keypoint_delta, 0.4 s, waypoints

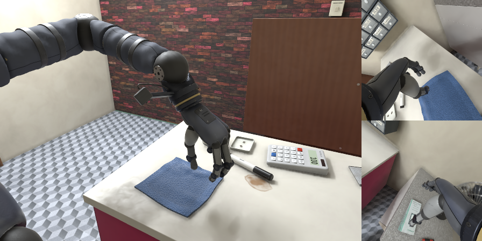R -78 136 50, 0 100 0, 86 0 -51, 96, tips 15 -12 123, 21 106 124, 4 106 125, -13 107 122, -28 104 102. L 43 310 435, -4 100 3, -78 -5 62, 37, tips 15 -21 124, 23 -72 126, 6 -73 125, -10 -40 66, -21 -39 59. Camera 376, -1 41 91, 100 2 0

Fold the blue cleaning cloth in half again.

R500500500 L500558501503500496496500503t500501500i500499499m500500500r500500500l501500500
